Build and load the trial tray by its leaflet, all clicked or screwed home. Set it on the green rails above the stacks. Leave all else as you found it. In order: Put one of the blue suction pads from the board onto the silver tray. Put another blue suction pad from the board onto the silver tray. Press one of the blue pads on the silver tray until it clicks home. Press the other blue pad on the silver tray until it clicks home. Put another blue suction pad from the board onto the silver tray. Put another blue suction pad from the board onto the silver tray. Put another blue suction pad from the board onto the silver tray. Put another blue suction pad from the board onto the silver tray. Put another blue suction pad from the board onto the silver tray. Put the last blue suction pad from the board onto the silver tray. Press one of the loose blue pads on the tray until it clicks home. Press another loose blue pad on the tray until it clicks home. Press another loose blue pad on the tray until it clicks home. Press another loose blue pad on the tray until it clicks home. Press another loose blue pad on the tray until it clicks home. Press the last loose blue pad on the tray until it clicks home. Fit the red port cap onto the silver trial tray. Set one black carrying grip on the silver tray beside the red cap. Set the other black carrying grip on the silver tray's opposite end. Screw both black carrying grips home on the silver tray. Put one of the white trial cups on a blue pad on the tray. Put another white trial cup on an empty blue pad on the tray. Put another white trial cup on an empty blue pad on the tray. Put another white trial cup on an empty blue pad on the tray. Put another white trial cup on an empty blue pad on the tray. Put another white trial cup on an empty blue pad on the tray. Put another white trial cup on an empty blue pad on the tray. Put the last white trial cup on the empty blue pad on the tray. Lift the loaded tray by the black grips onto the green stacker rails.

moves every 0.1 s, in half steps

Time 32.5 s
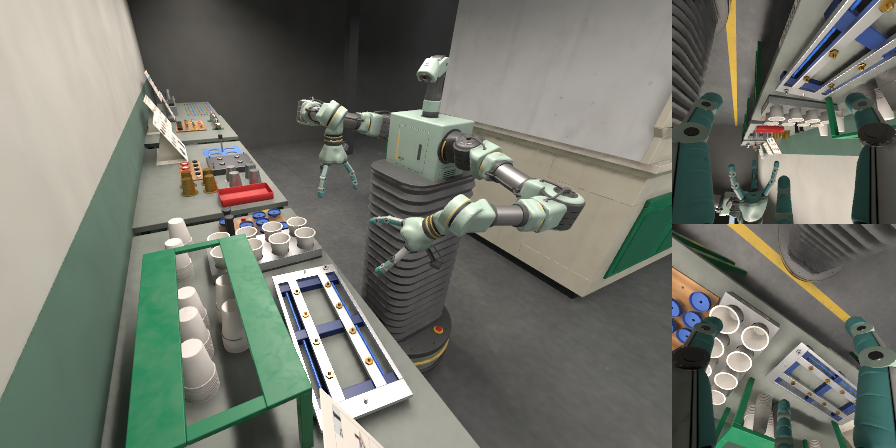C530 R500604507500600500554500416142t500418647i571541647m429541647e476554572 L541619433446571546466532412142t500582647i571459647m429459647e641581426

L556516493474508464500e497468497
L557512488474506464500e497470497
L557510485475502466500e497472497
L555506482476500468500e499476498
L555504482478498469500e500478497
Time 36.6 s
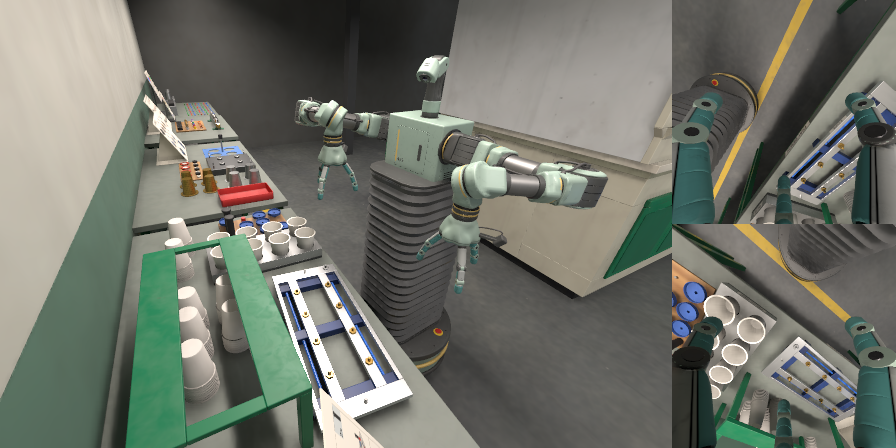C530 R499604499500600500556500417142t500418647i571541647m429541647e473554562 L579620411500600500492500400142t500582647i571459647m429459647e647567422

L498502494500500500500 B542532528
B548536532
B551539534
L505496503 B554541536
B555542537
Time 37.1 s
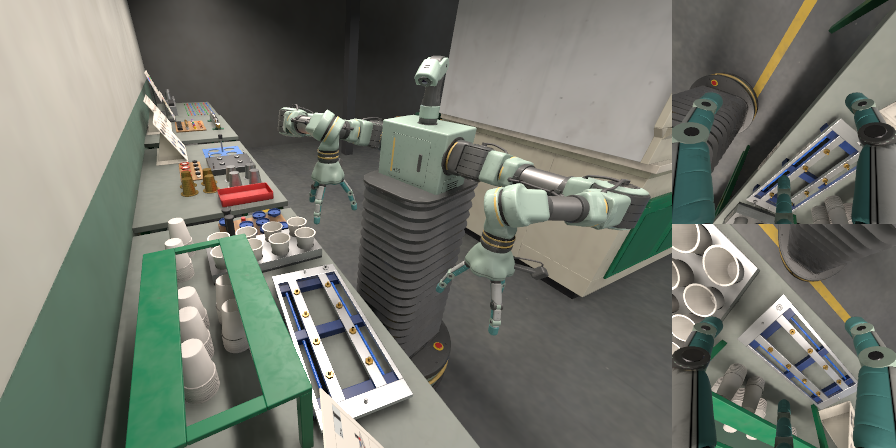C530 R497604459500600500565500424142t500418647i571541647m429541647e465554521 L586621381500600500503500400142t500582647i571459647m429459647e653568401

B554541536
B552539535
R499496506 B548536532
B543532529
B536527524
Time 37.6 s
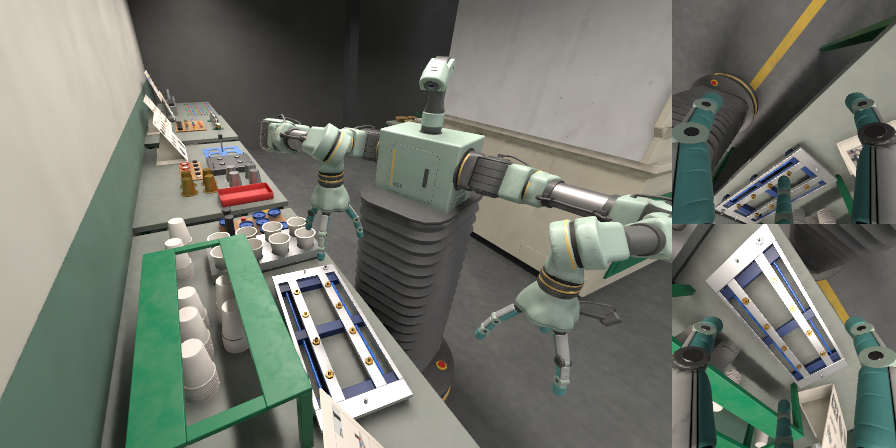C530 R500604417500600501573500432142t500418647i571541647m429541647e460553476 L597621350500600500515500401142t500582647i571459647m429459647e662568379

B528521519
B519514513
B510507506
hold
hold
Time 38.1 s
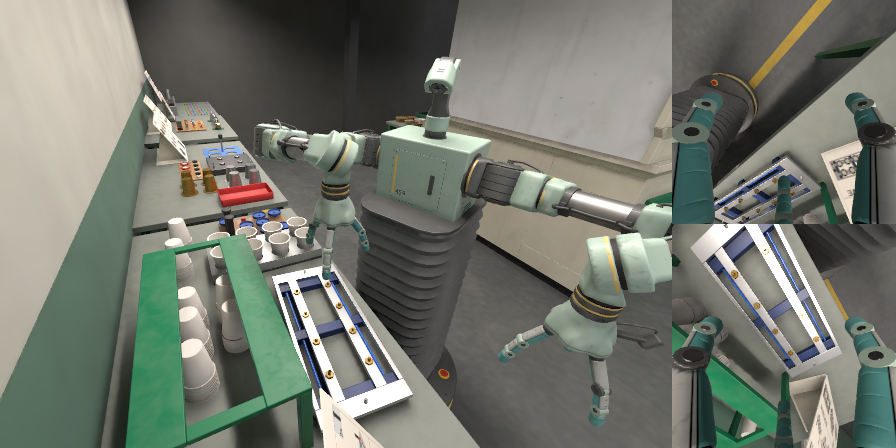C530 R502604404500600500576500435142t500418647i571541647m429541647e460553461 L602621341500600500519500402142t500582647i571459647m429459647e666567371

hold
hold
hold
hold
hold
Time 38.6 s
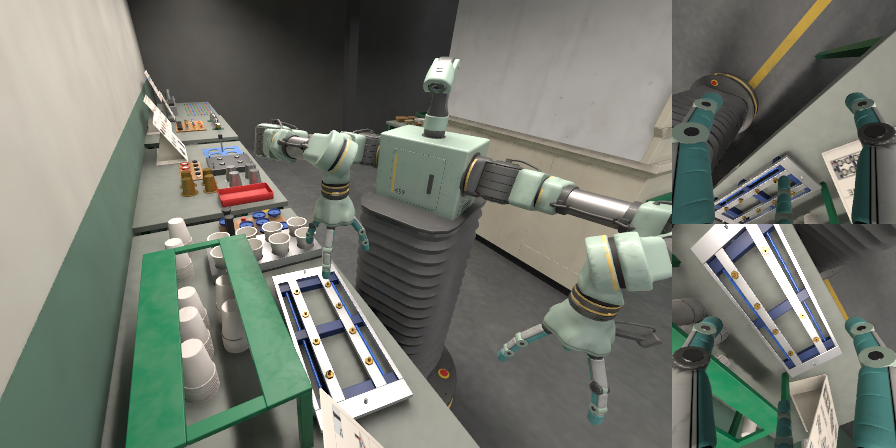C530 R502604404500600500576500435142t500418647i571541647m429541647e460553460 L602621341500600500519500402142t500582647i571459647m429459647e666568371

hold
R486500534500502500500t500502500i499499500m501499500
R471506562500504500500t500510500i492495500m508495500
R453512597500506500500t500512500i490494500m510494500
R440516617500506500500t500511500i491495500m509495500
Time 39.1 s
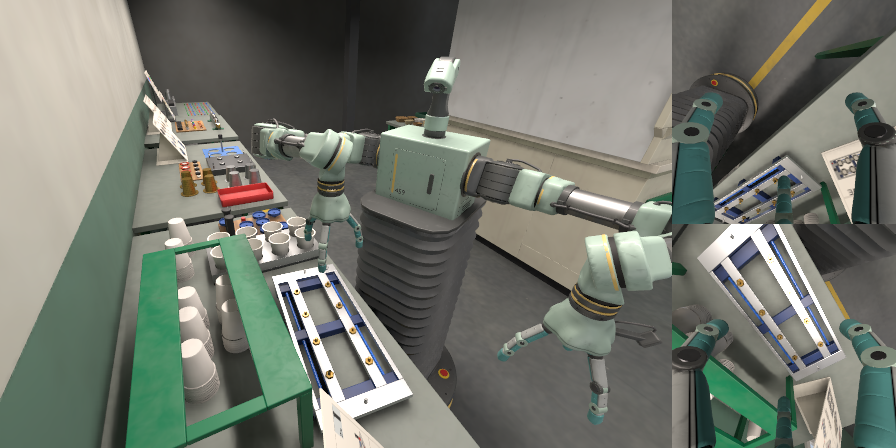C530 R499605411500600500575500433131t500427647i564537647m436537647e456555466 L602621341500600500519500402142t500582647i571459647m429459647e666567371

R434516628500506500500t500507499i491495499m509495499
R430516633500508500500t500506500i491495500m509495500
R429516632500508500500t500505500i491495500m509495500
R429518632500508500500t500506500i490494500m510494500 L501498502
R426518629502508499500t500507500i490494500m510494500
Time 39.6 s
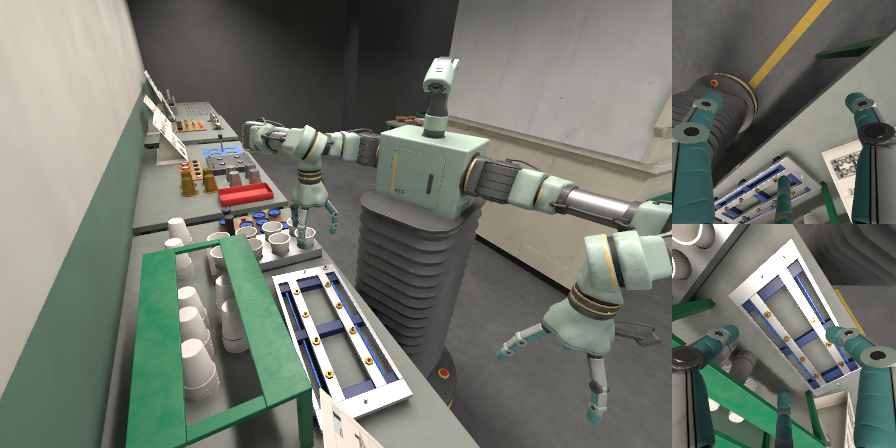C530 R485609437500600499571500430104t500437647i551529647m449529647e443559493 L602621341500600500519500402142t500582647i571459647m429459647e666568371

R424518628502508499500t500508500i490494500m510494500
R421518628503508500500t500508500i490495500m510495500
R418518628501508502500t500508500i496498500m504498500
R417516626501508502500t500508500i496498500m504498500
R416516625500508500500t500508500
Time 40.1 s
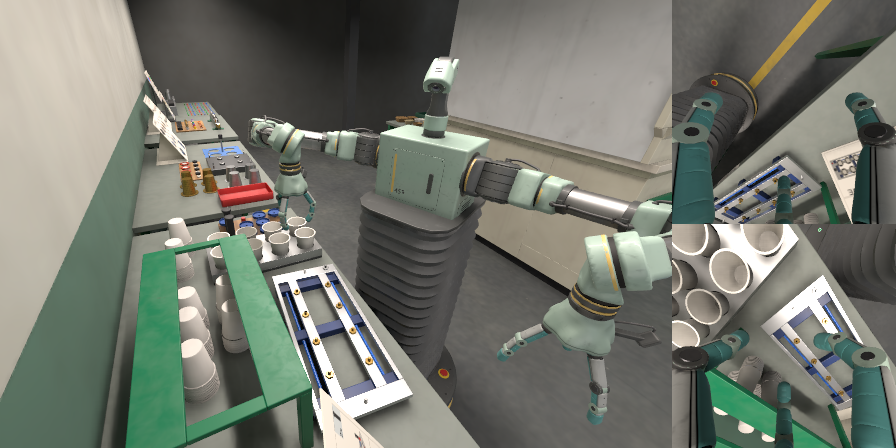C530 R470612459500600500568500426080t500448647i540523647m460523647e440563525 L602621341500600500519500402142t500582647i571459647m429459647e666568371

R416516622500506500500t500501500i494496499m506496499
R413518619500506500500t500513498i480488495m520488495
R411518618501508502500t500503500i497498500m503498500
R408518618501508502500t500503500i505503501m495503501
R406518617501508502500
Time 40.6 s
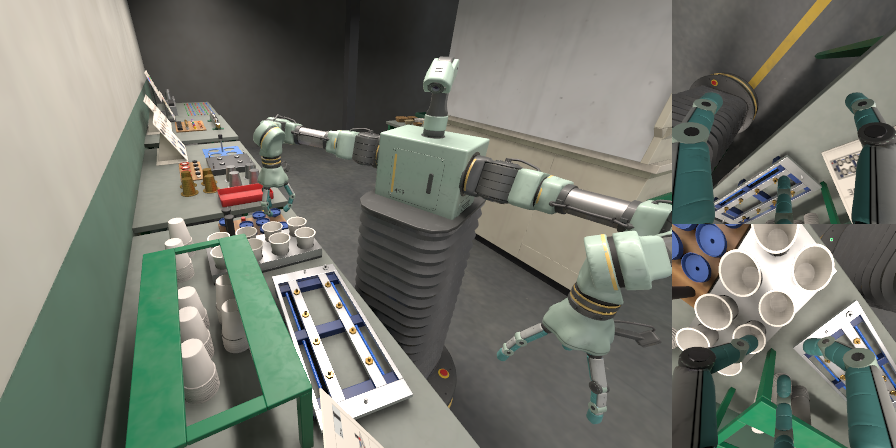C530 R451616485500600499563499423060t500458646i531518646m469518646e448568555 L602621341500600500519500402142t500582647i571459647m429459647e666568371

R405518615501508502500
R404518613501508502500
R403516612501508502500
R401516610500508500500
R400516609501508502500
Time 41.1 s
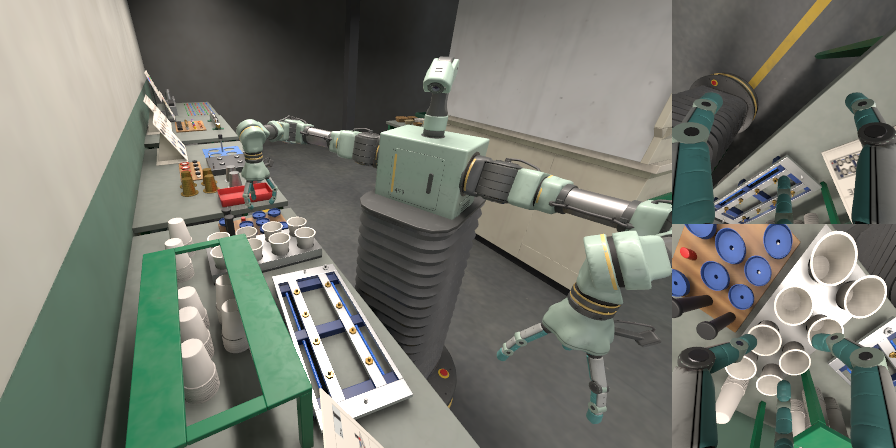C530 R431620508500600500559499419071t500457646i538522647m462522647e458572572 L602621341500600500519500402142t500582647i571459647m429459647e665568371

R399518607501508502500
R396518604501508502500
R395518603501508502500
R394518601501508502500
R394524598501508502500
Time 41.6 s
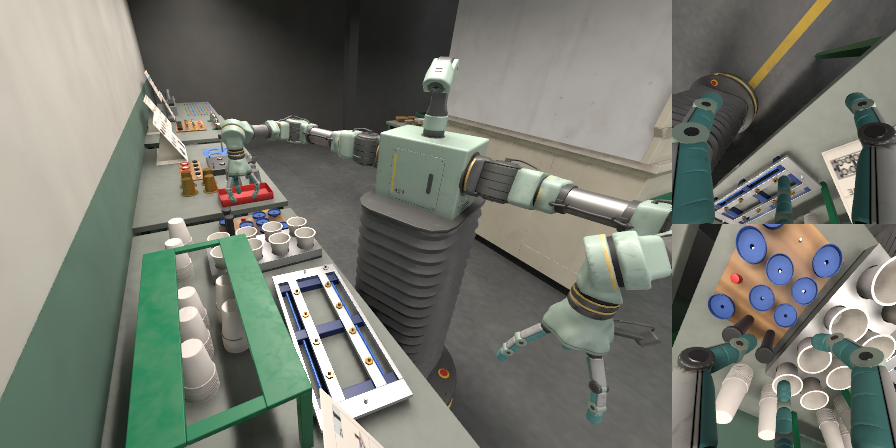C530 R410624528501600500555499416071t500457646i538522647m462522647e461573576 L602621341500600500519500402142t500582647i571459647m429459647e665568371

R394534595500508503500
R401554588500508503500
R408574580500508503500
R421594564501506502500
R435608553501506502500
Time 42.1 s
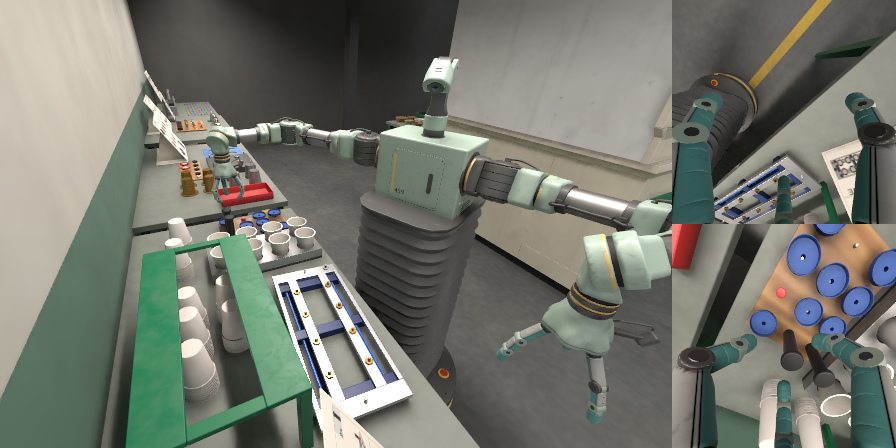C530 R390636546501600499550499413071t500457646i538522647m462522647e456573570 L602621341500600500519500402142t500582647i571459647m429459647e665568371

R460612533501506502500e466518448
R478604518500506503500e474518462
R494572505
hold
hold
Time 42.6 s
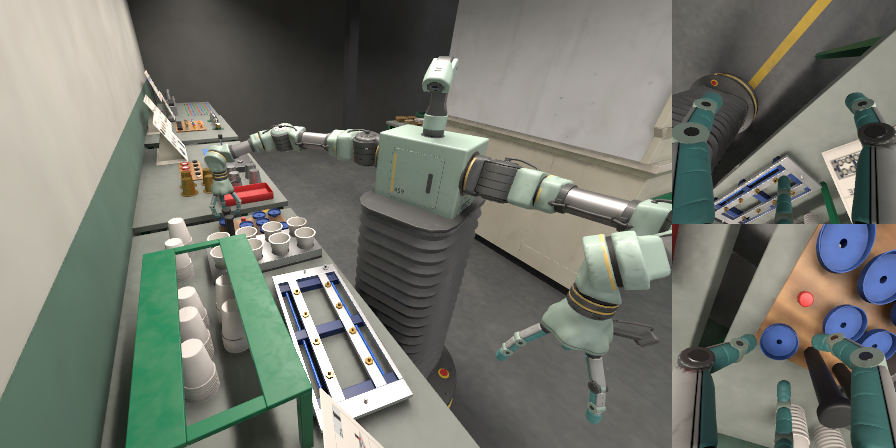C530 R384655550500600500547499412071t500457646i538522647m462522647e451576562 L602621341500600500519500402142t500582647i571459647m429459647e666567371

hold
hold
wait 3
R504494499
hold
hold
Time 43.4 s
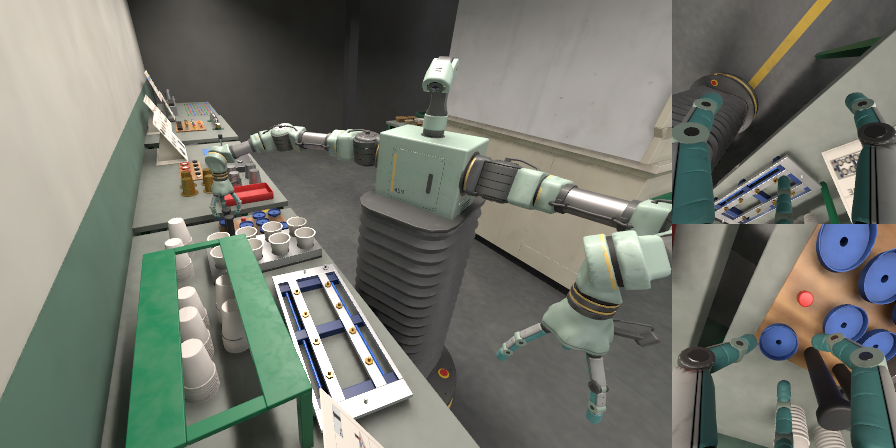C530 R385655550500600499547499412071t500457646i538522647m462522647e452576563 L602621341500600500519500402142t500582647i571459647m429459647e665567371

hold
hold
R495518504
R488538504503500500500
R487552506
R491552505t500504500i496498500m504498500
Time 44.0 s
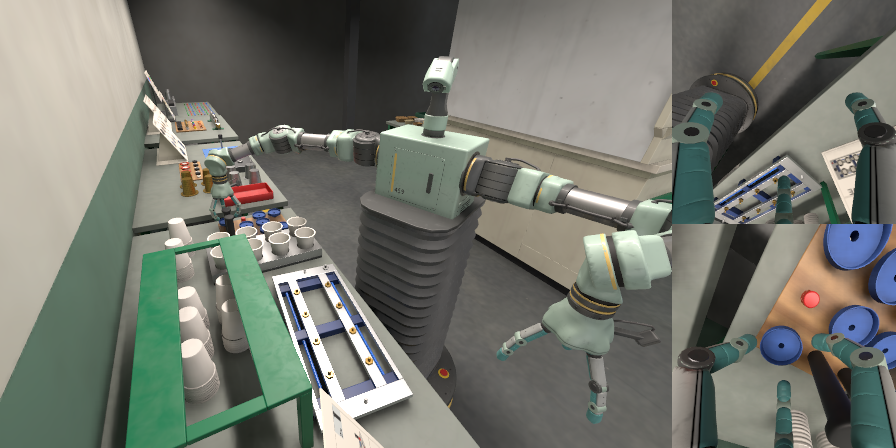C530 R383659550500600500547500412071t500457646i538522647m462522647e450578559 L602621341500600500519500402142t500582647i571459647m429459647e665567371

R495540504t500512500i489494500m511494500
R500526503t500512500
R501512502t500511500i489494500m511494500
Rt500501499i497498499m503498499
R503504500t500503498i493496497m507496497
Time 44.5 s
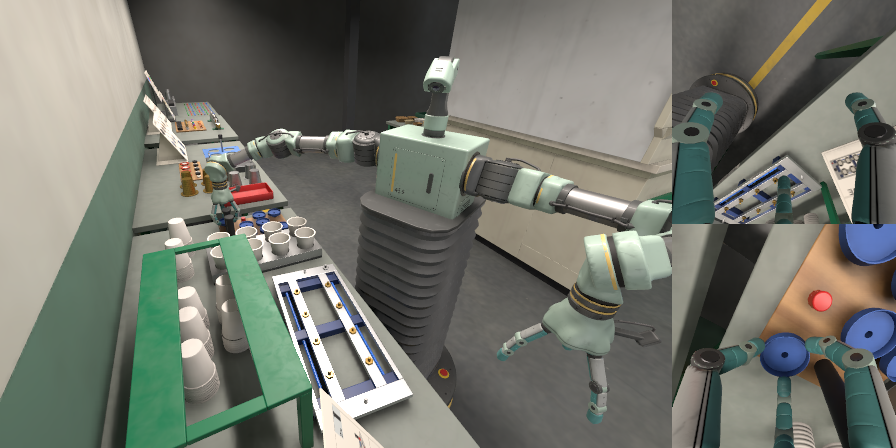C530 R383664551500600500547500412054t500467647i531518647m469518648e448581556 L602621341500600500519500402142t500582647i571459647m429459647e665567371

hold
Rt500504499i494497498
Rm505498499
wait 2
R501484502
R501464502
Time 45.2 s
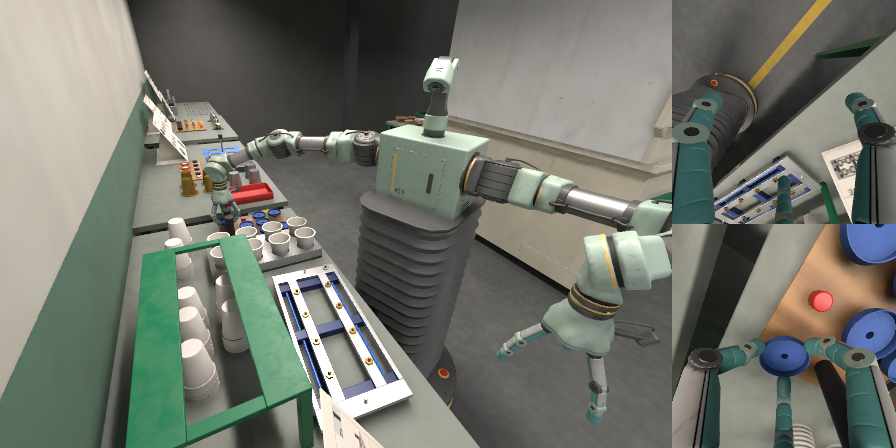C530 R382665551500600501547501412051t500467646i530517646m471517646e448581556 L602621341500600500519500402142t500582647i571459647m429459647e665567371

R501430502
R503400500t500504499i494497499m506497499
R504372499t500504499
R506358498t500500501i501500501m500500501
R508350494t500499501i501500501m500500501
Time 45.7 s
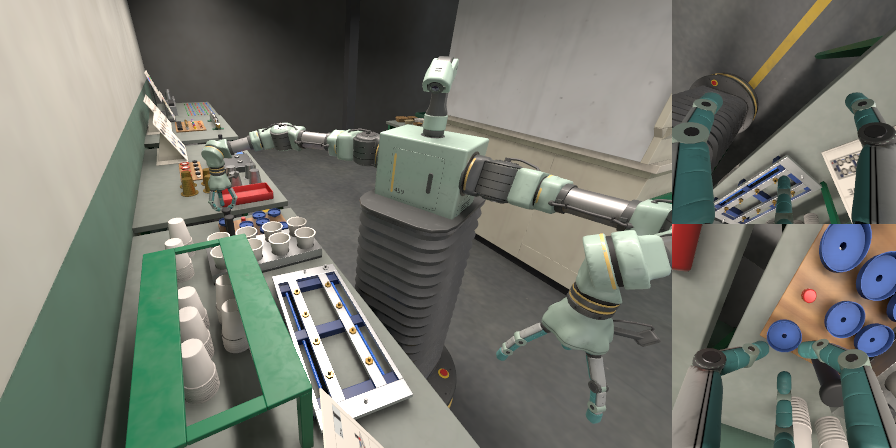C530 R382646550500600501547501412038t500472645i523514645m477514645e451575562 L602621341500600500519500402142t500582647i571459647m429459647e666567371

R508382494t500502500i496498499m504498499
Rt500499501i501500501m500500501
Rt500503499i496498499m504498499
R504492499t500500501i501501501m499500501
Rt500504499i496498499m504497499
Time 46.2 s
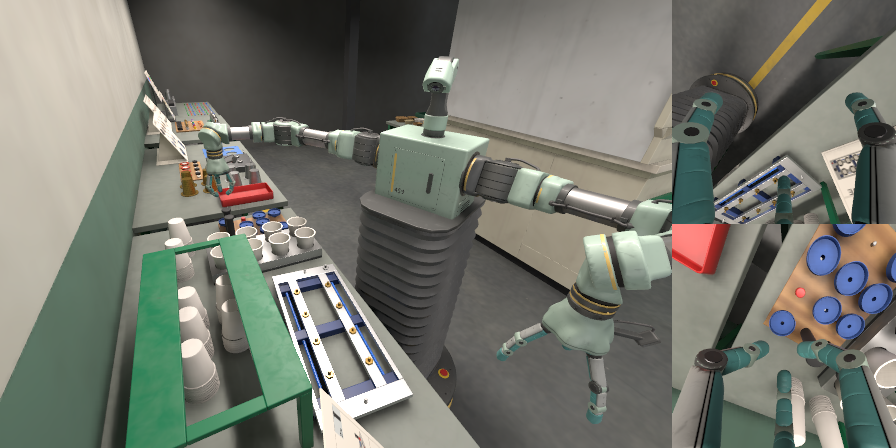C530 R383632550500600501547501412036t500473646i522513645m479513645e452572564 L602621341500600500519500402142t500582647i571459647m429459647e665567371

Rt500499501i502501501m497501501
R503496500
R501510502t500490501i510506501m489506501
R500536503t500484501i515509501m485509501
R500570503t500486500
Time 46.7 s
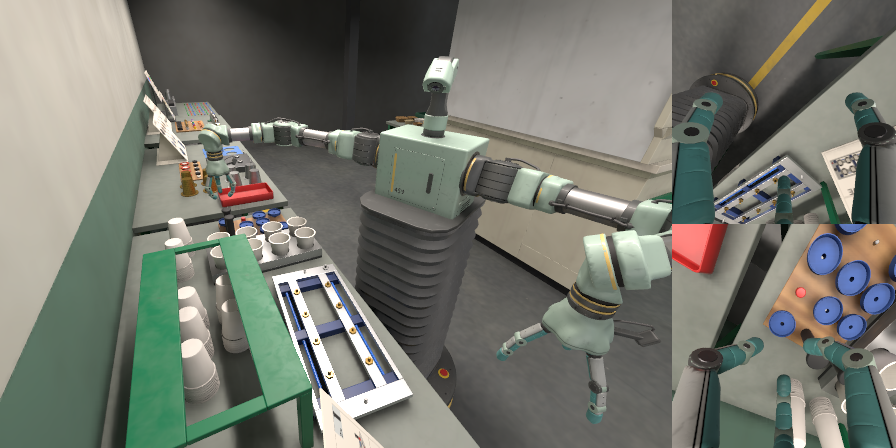C530 R383635550500600501547501412058t500462647i532518647m468518647e452572564 L602621341500600500519500402142t500582647i571459647m429459647e665567371

R498598504i509505500
R495610504498500501500
R495604504
R498578504
R500544503
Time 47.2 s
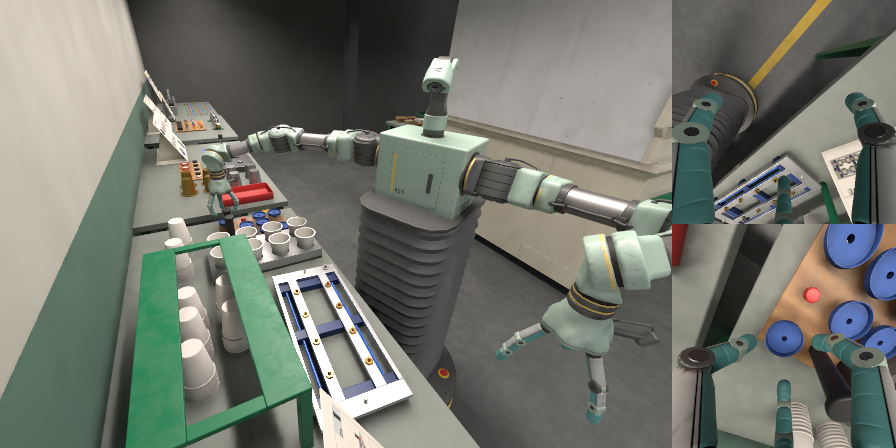C530 R382655550500600500547500412070t500457647i538522646m463521647e450577560 L602621341500600500519500402142t500582647i571459647m429459647e665567371

hold
hold
hold
hold
R503518500
R504538502
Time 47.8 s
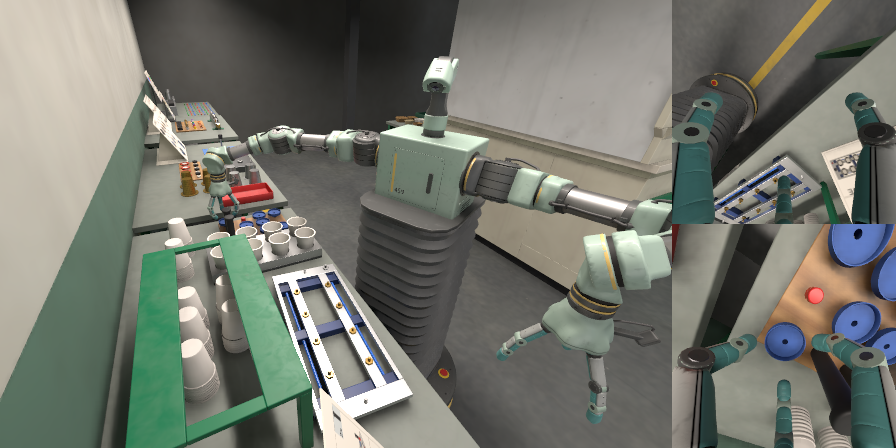C530 R382657550500600500547500412070t500457647i538522646m463521647e449578559 L602621341500600500519500402142t500582647i571459647m429459647e666567371

R506552501
R503550500t500504500i497498500m504498500
R503536500t500512500i490494500m511494500
R503524500500500500500t500512500i490494500
Rt500511500i490494500m510494500
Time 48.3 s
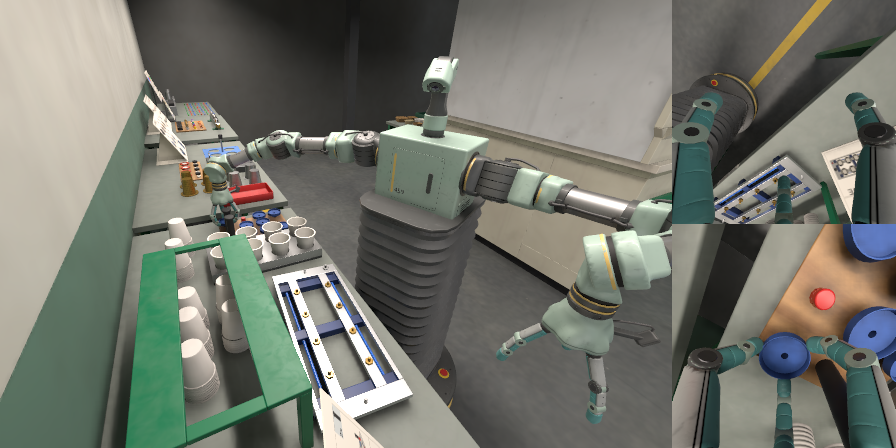C530 R382666550500600500547500412056t500465647i532518647m469518647e448582556 L602621341500600500519500402142t500582647i571459647m429459647e665567371

R503504500t500501499i498499499m503498498
Rt500504498i494496498m507496497
Rt500505498i493496498m508495497
Rm507496498
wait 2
R501482502m507495498
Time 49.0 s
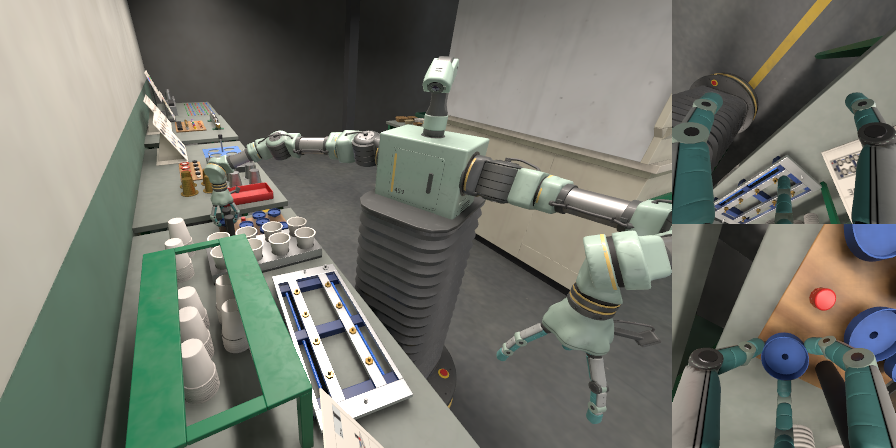C530 R382666550500600500547500412052t500467646i530517646m471518646e448582555 L602621341500600500519500402142t500582647i571459647m429459647e665567371

R501462502
R503428500
R504400499
R504372499
R509358495
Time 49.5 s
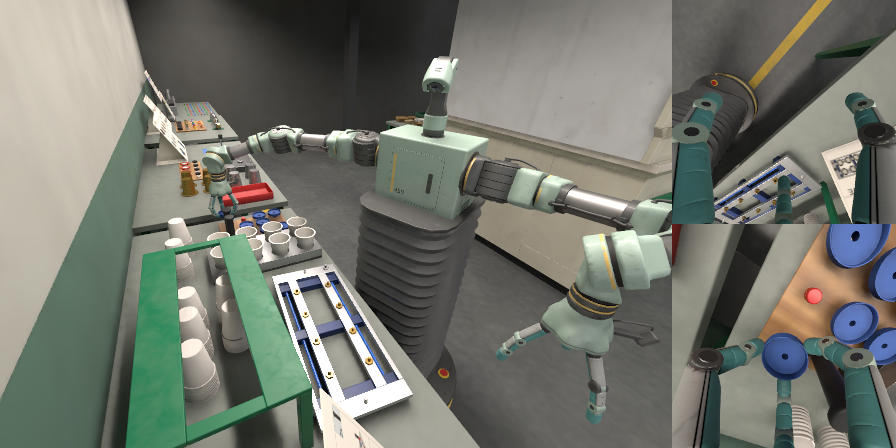C530 R382653550500600500547500412051t500467646i529517646m471517646e450577560 L602621341500600500519500402142t500582647i571459647m429459647e665567371

R521356481
R538368464
R561398438
R583430418
R597462401
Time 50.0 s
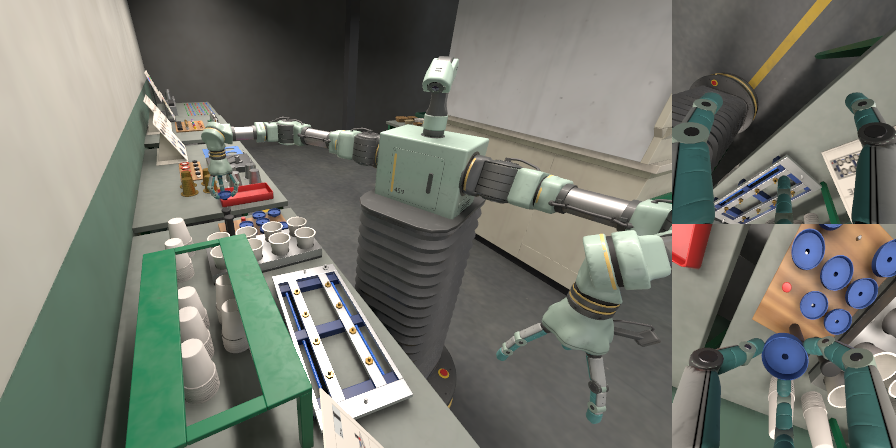C530 R390629542499600500547500412051t500467646i529517646m471517646e455572569 L602621341500600500519500402142t500582647i571459647m429459647e665567371

R604482393
R605492387
R605500387
R603502386
R602506384
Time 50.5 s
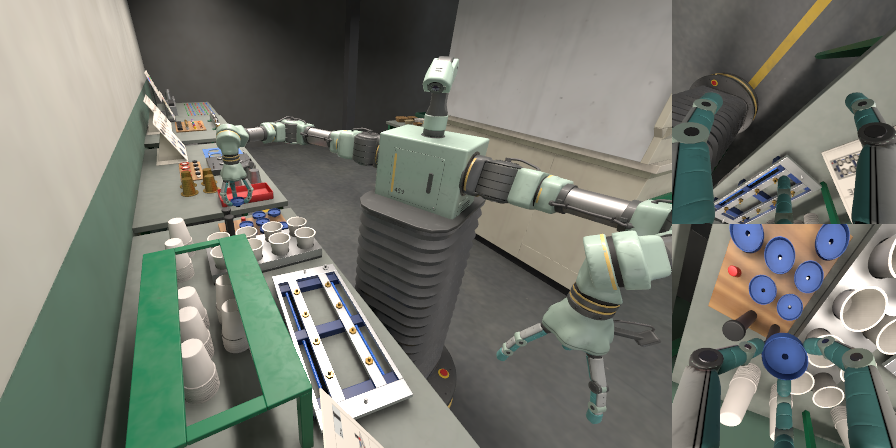C530 R410627520499600501547501412051t500467646i529517646m471517646e458572572 L602621341500600500519500402142t500582647i571459647m429459647e665567371

R601506383
R598508382i496499499m505495499
R595508382e461490442 Le496500498
R595508382e456488430 Le496500498
R594508381e456486417
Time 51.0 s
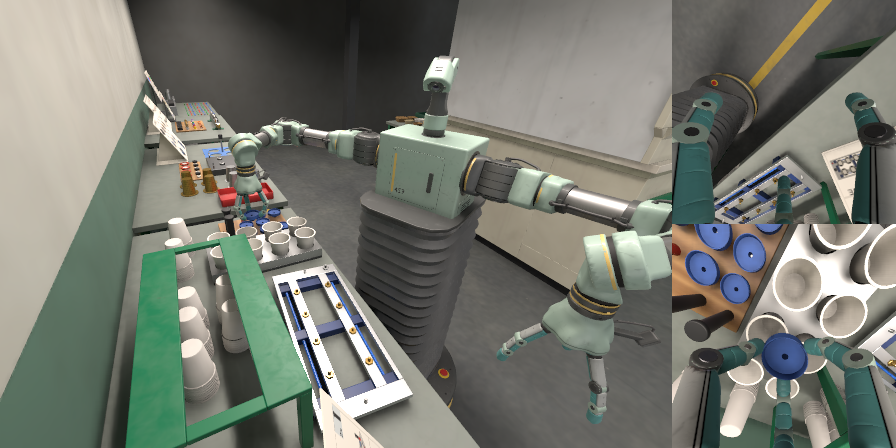C530 R429629496499600501547501412051t500467646i529517646m470516647e452571563 L602621341500600500519500402142t500582647i571459647m429459647e665567371

R592508382e453490407
R589510382e453492394
R588508380
R589508377m507496498
R586508377
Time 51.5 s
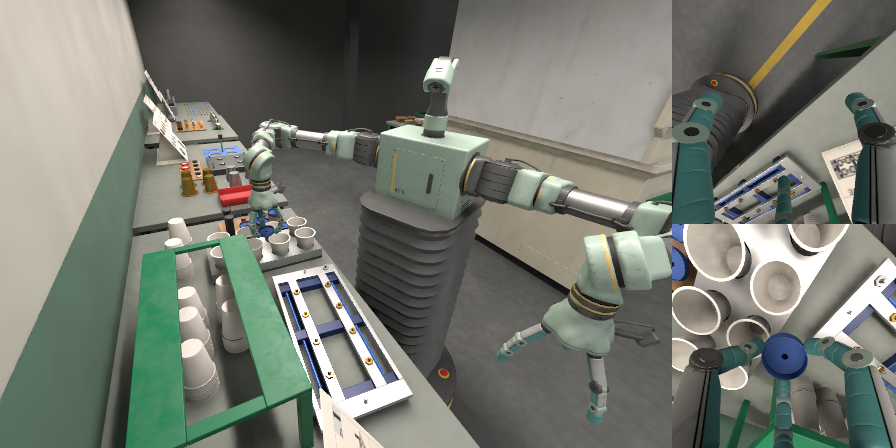C530 R445631474499600501547501412051t500467646i529517646m470516647e442570542 L602621341500600500519500402142t500582647i571459647m429459647e665568371

R584508375
R582510375
R582510375
R580508373e503506344
R579508372
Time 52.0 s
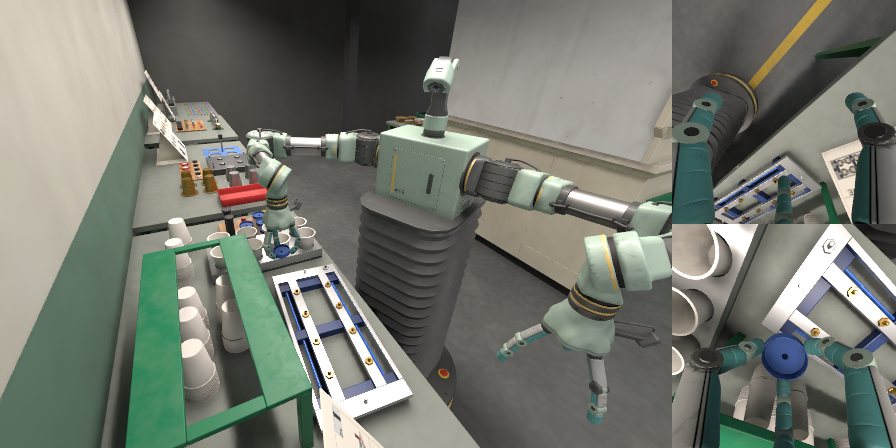C530 R462634449500600501547501412051t500467646i529517646m470517647e439571512 L602621341500600500519500402142t500582647i571459647m429459647e666568371

R576508372
R575508373
R574508371
R571508371
R569508369
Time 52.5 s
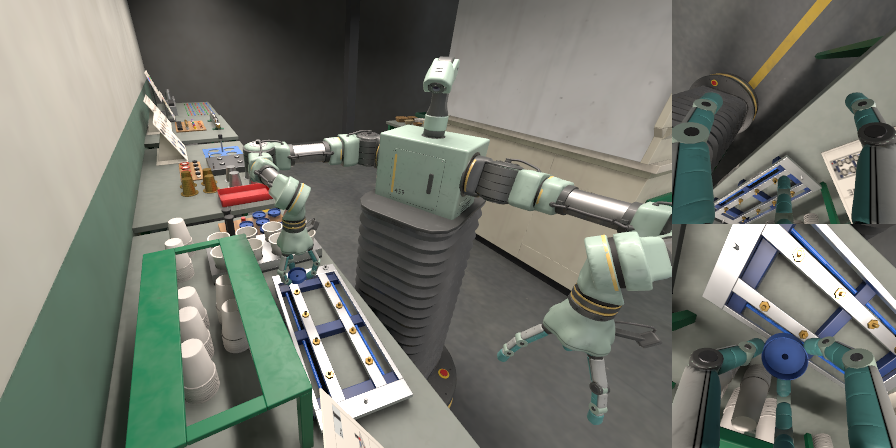C530 R478636420500600501547501412051t500467646i529517646m470517647e445573482 L602621341500600500519500402142t500582647i571459647m429459647e666568371

R569508369
R568508368i497497499
R565508368
R563508367
R563508367
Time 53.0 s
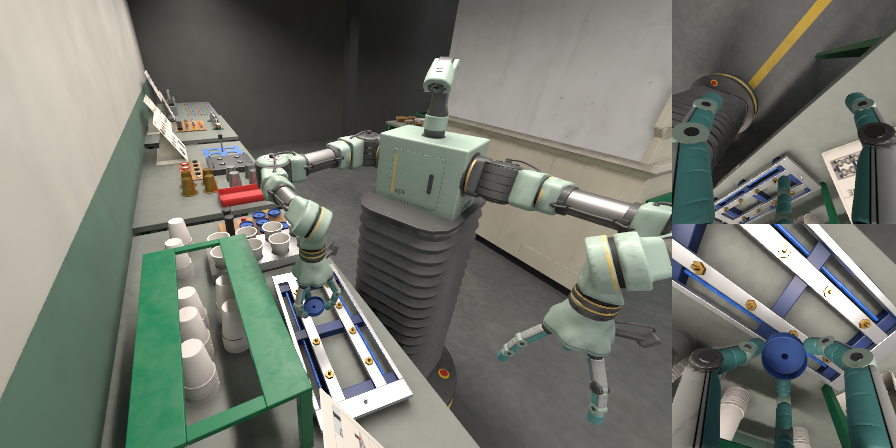C530 R492638393500600501547501412051t500467646i530516646m470517647e461575456 L602621341500600500519500402142t500582647i571459647m429459647e666568371

R559508370
R554508379
R545506397
R530502432
Ri496499499m507495498
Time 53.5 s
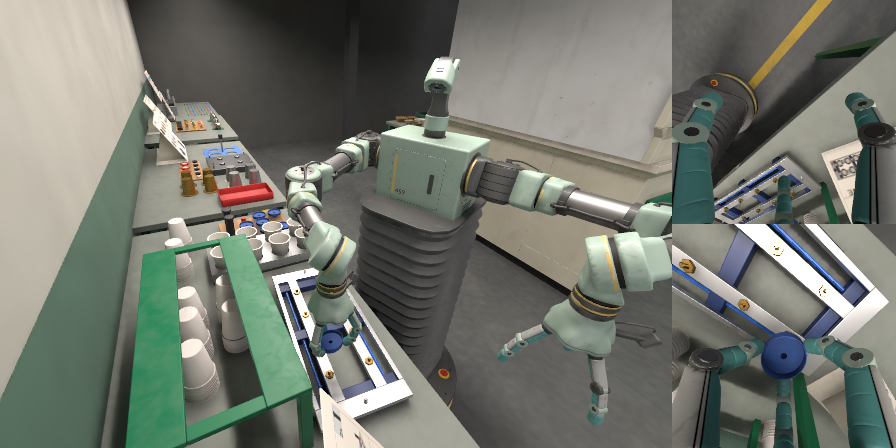C530 R502640370500600501547501412051t500467646i530516646m471517647e484576437 L602621341500600500519500402142t500582647i571459647m429459647e666568371

hold
hold
R498498504
hold
hold
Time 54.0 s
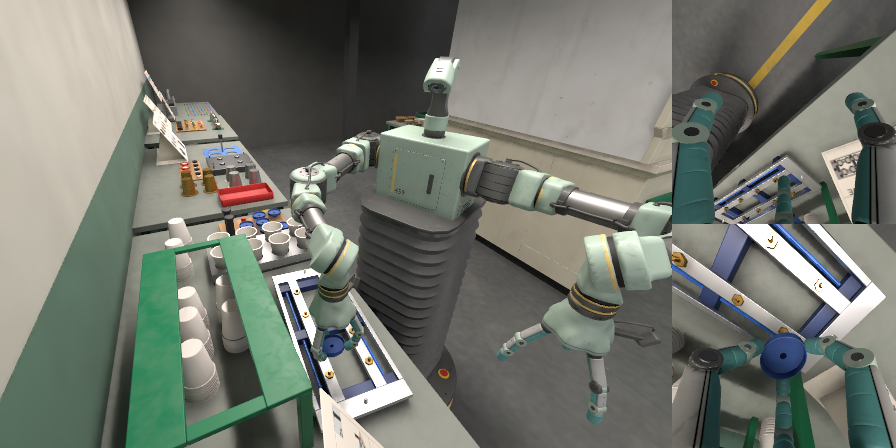C530 R502640368500600500547500412051t500467646i530517646m471516647e486576436 L602621341500600500519500402142t500582647i571459647m429459647e666568371

R499528498
R495556494
R493578495
R495576497m506497498
R497560503
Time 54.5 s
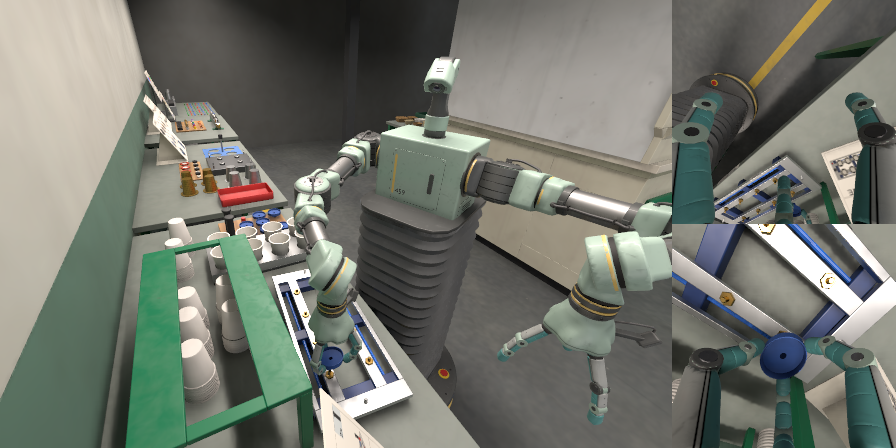C530 R502650366500600500547500412051t500467646i530517646m471515647e489582435 L602621341500600500519500402142t500582647i571459647m429459647e666568371

R500542503
R501528504
R501522504
R501516504
hold
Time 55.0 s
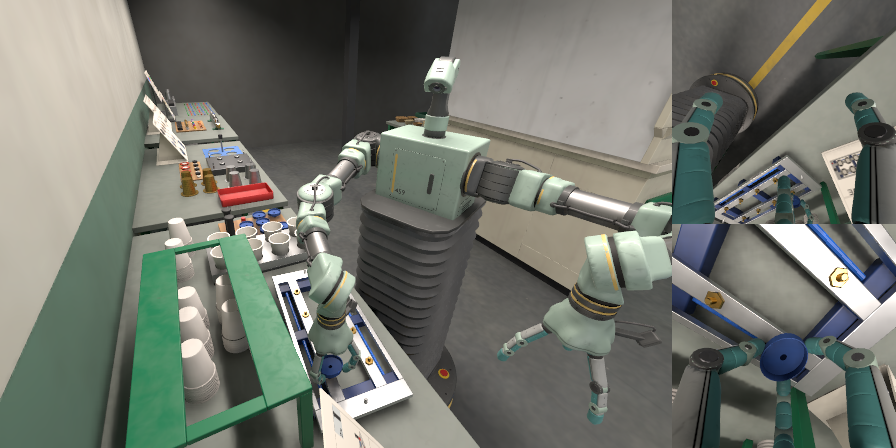C530 R502657366500600500547500412050t500467646i530517646m472515646e490587435 L602621341500600500519500402142t500582647i571459647m429459647e666568371

Ri495496498m505498499
hold
Rm505499499
hold
hold
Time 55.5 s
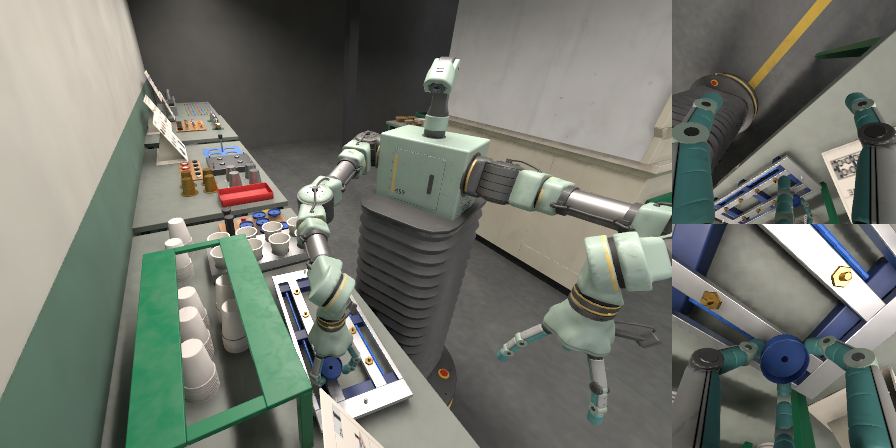C530 R502658366500600500547500412050t500468646i530517646m473516646e490587435 L602621341500600500519500402142t500582647i571459647m429459647e666568371

hold
R499496508
R500496510
hold
hold
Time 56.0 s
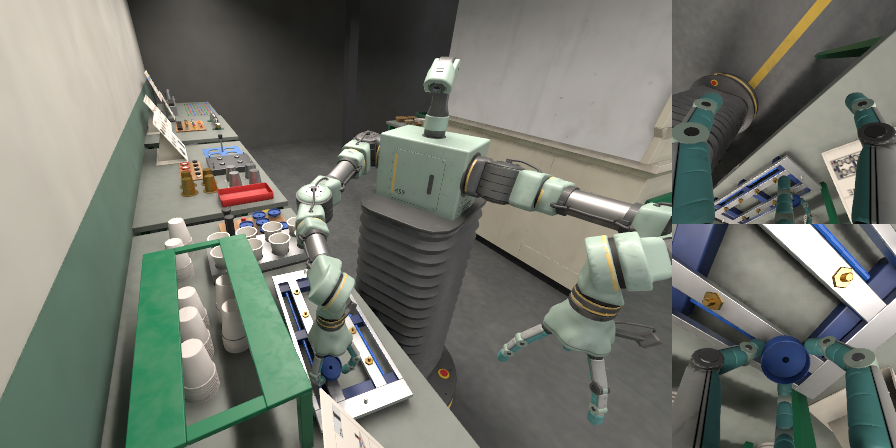C530 R501658366500600500547500412049t500468646i530517646m473517646e489587436 L602621341500600500519500402142t500582647i571459647m429459647e666568371

hold
Rt500502499i497497499m503498499
Rt500501500i499499500m501499500
Rt500499500i501501500m499500500
Rt500498500i503502500m499501500
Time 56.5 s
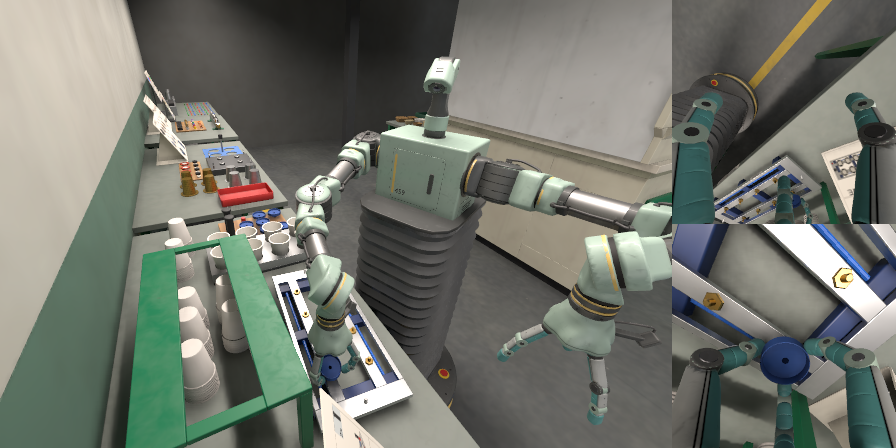C530 R501658366500600500547500412051t500467646i529518646m471517647e489587436 L602621341500600500519500402142t500582647i571459647m429459647e666568371

Rt500496500i504502500m498501500
Rt500495500i505502500m496502500
Rt500492500i507503501m492504500
Rt500493500i506503501
Ri503501501
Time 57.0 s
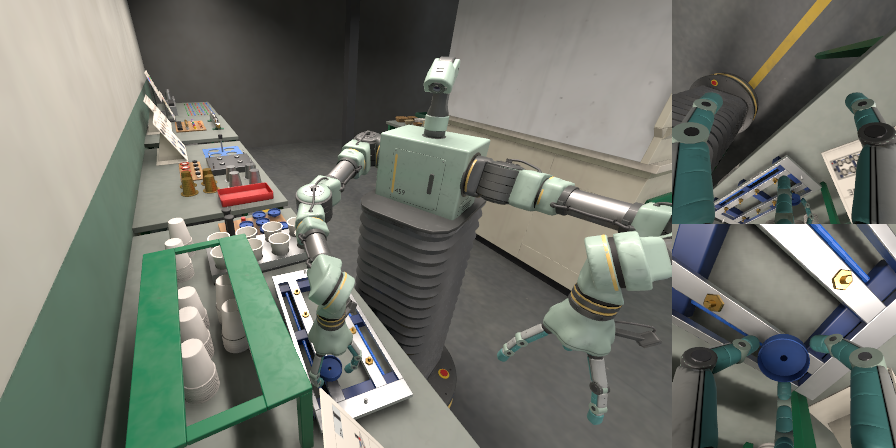C530 R502658367500600500547500412067t500459646i537521646m464521647e489587436 L602621341500600500519500402142t500582647i571459647m429459647e666568371

Rm498501500
R501490504
R501464504
R496440511
R485434538
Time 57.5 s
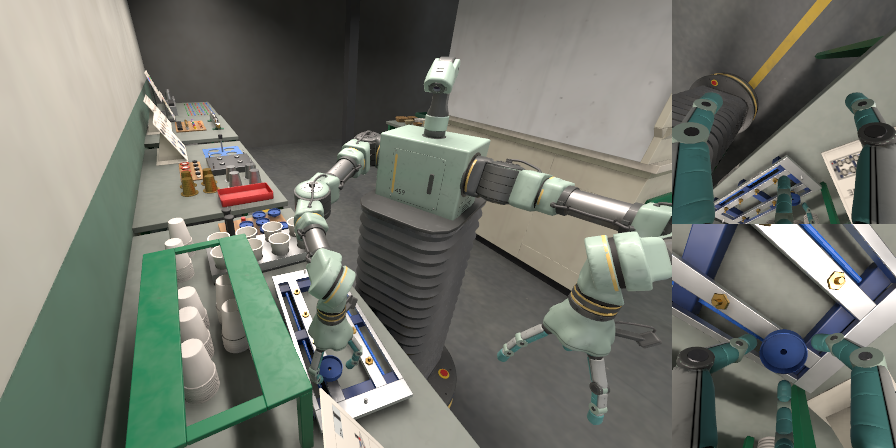C530 R502655367500600500547500412070t500457646i537521647m463522647e488585436 L602621341500600500519500402142t500582647i571459647m429459647e666568371

R470446571500502500500
R456466605500504500500
R448478624
R444486635502506499500
R444488638
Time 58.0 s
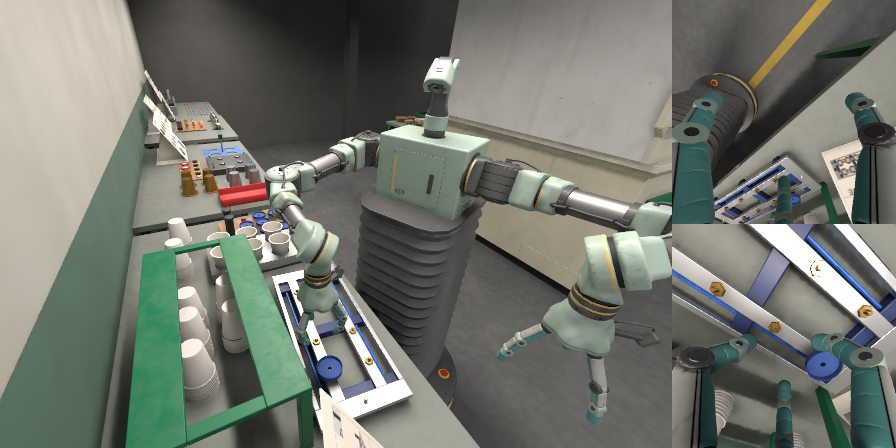C530 R492647388500600500545500411070t500457646i537521647m463522647e467580450 L602621341500600500519500402142t500582647i571459647m429459647e666568371

R444490638502506499500
R444490638
R443490636502504499500
R443490636502504499500
R443490636502504499500
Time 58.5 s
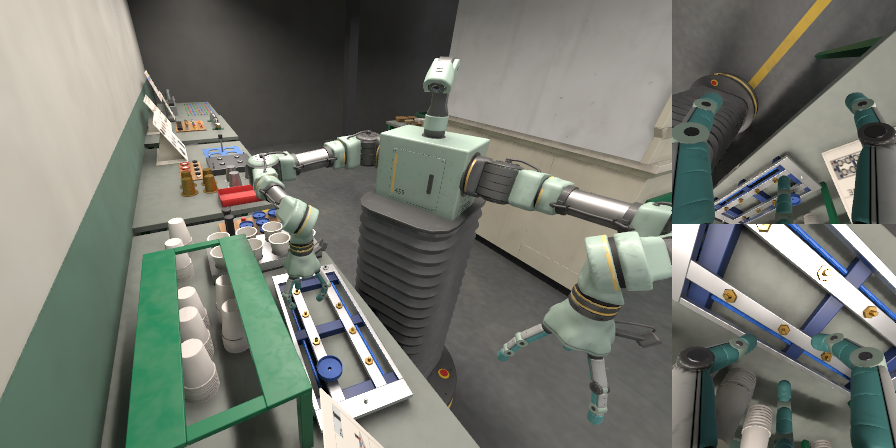C530 R482646412500600500543500410070t500457646i537521647m463522647e449580474 L602621341500600500519500402142t500582647i571459647m429459647e666568371

R443490636502506499500
R443490636
R443490636500506500500
R444490635
R444490635500504500500
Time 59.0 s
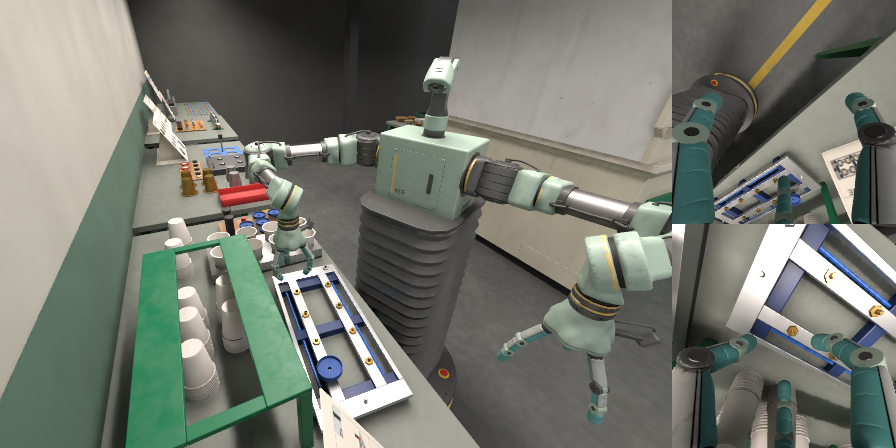C530 R469644441500600499539499408070t500457646i537521647m463522647e440578502 L602621341500600500519500402142t500582647i571459647m429459647e666568371

R444492635502504499500
R443492636503504500500
R443492636503506500500
R443492636
R444494635500506500500
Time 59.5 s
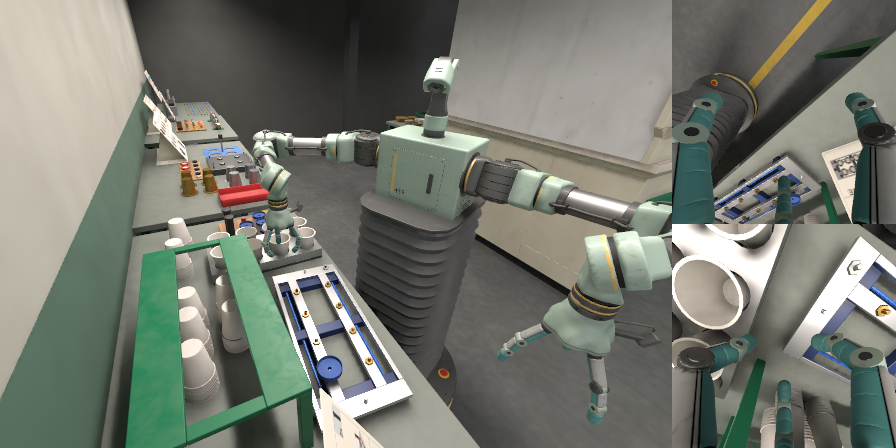C530 R458643468500600500536500407070t500457646i537521647m463522647e440576533 L602621341500600500519500402142t500582647i571459647m429459647e666568371

R446496636
R446496636500504500500
R444498635500504500500
R444498635
R444498635501506502500
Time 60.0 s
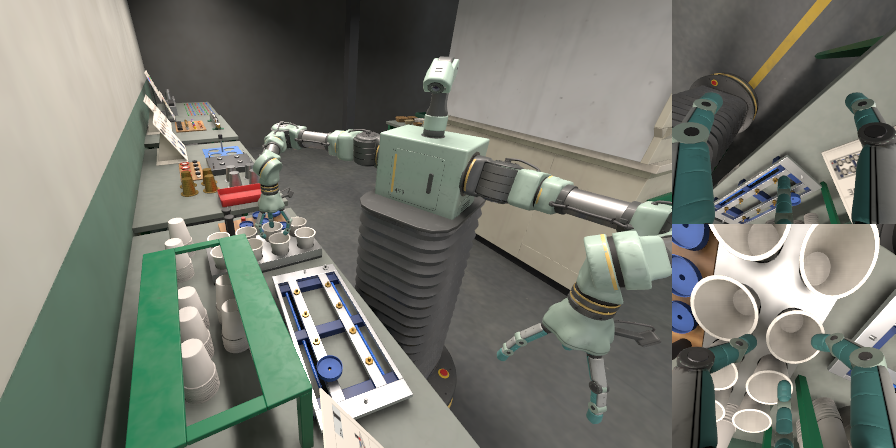C530 R446642495500600499534499406070t500457646i537521647m463522647e451575562 L602621341500600500519500402142t500582647i571459647m429459647e665568371

R444498635
R444498635503506500500
R444498635e571498582 Le497500497
R443500636500504500500
R444502635500504500500
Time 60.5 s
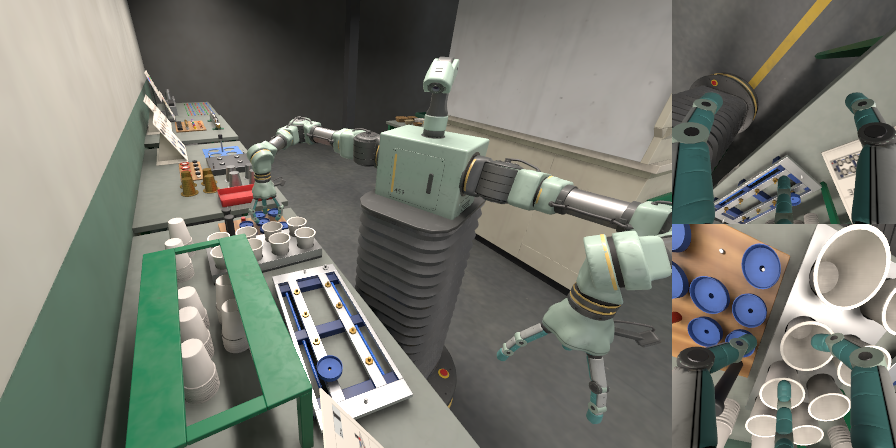C530 R435643521500600500531500405070t500457646i537521647m463522647e466573582 L602621341500600500519500402142t500582647i571459647m429459647e665568371

R444508635500506500500
R446512634
R445516632501506502500e540498534
R445520632e531500526
R445522632501506502500e522504518
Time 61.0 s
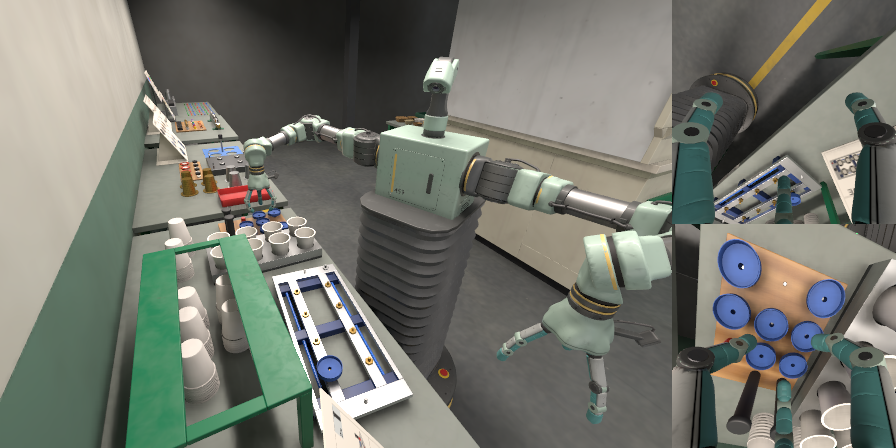C530 R423646548501600500527500404070t500457646i537521647m463522647e476572590 L602621341500600500519500402142t500582647i571459647m429459647e665568371

R446524631e513502513
R450530623500504500500e505504503
R464542593501504502500e496510498 Le499500498
R478550556e488512492
R492540525e492512493
